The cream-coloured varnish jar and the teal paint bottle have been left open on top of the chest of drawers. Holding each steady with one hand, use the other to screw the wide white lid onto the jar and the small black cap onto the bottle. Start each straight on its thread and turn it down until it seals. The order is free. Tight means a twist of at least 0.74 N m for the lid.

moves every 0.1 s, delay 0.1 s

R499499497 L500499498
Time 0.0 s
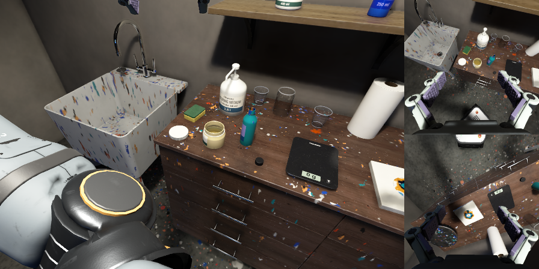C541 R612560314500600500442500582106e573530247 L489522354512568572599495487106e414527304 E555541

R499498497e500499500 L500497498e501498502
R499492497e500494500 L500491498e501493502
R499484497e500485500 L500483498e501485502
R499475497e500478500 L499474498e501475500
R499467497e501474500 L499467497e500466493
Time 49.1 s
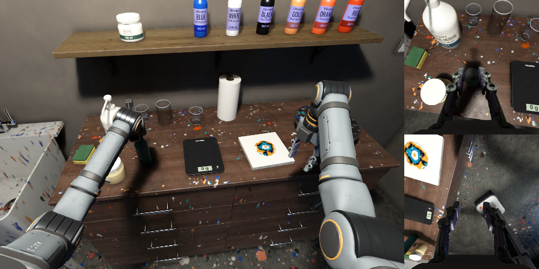C542 R579628359500600500547500412051e563589281 L439643406483576562596500526031e427615293 E521542

L500498498500500500540
L500498499500500500533
hold
hold
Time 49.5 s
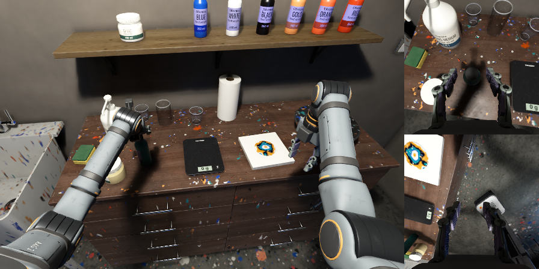C542 R579628359500600500547500412051e563589281 L439643407483577562596500526077e427615294 E521542

hold
L501500498501500501500
L501502498503500501500
L501507498507500502500
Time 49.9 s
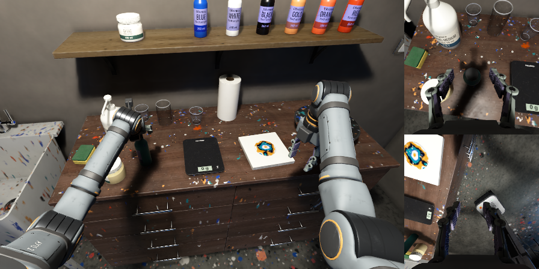C542 R579628359500600500547500412051e563589281 L439643407483576562596500526078e427615293 E521542

L500513499511499503500
L499519499516499505500
L499524499520499506500
L500528499523500507500
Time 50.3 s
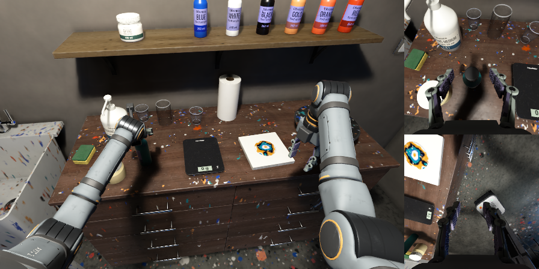C542 R579628359500600500547500412051e563589281 L438648407480568570596500527078e428619287 E521542

L500530499526500507500
L500531499526500507500
L500531498527500507500
L501529498525501507500
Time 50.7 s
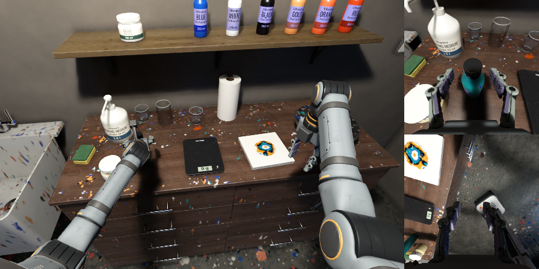C542 R579628359500600500547500412051e563589281 L438657408475546585596500528078e432624279 E521542

L502526498522501507500
L504522498518501506500
L504516498513501504500
L504509498509501502500
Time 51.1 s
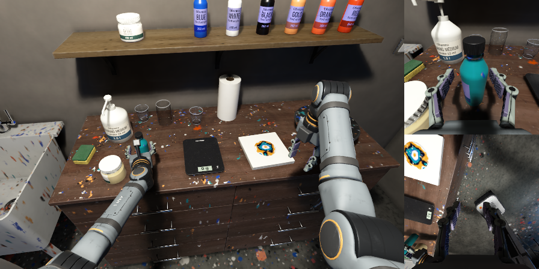C542 R579628359500600500547500412051e563589281 L438666407473523593596500528078e438627278 E521542

hold
hold
hold
L500498498500500500460
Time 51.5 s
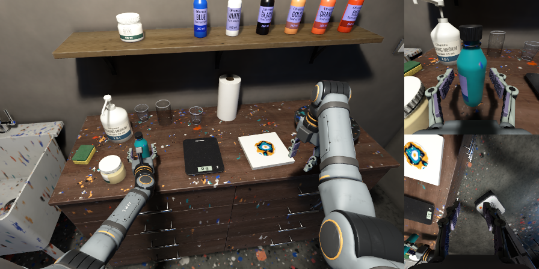C542 R579628359500600500547500412051e563589281 L438668407473517595596500527078e440627279 E521542

L500498498500500501460
L500498498500500501460
hold
L500499499500500500500
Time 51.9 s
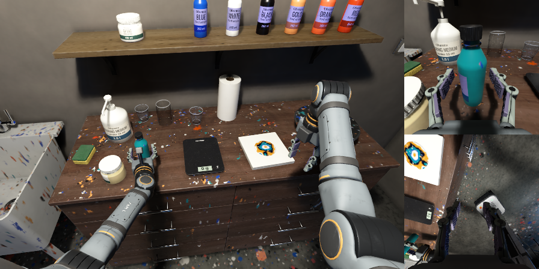C542 R579628359500600500547500412051e563589281 L438668407473517595596500527078e440627279 E521542

hold
L501498499500500500460
L501498499500500500460
L501498498500500500460
